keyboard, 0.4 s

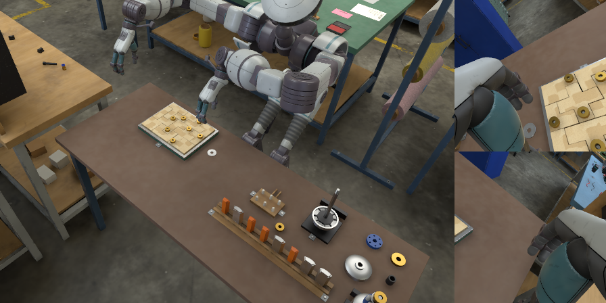R -407 1037 1479, 0 100 0, -50 0 -86, 79, tips 21 8 153, 30 108 155, 6 107 155. L -19 1086 1230, 0 100 -1, 48 1 88, 80, tips 21 -8 153, 30 -108 154, 6 -108 155. Base. Camera 1243, 4 73 68, 100 -6 0

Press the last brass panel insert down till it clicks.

L> d2 f2 s2 e1
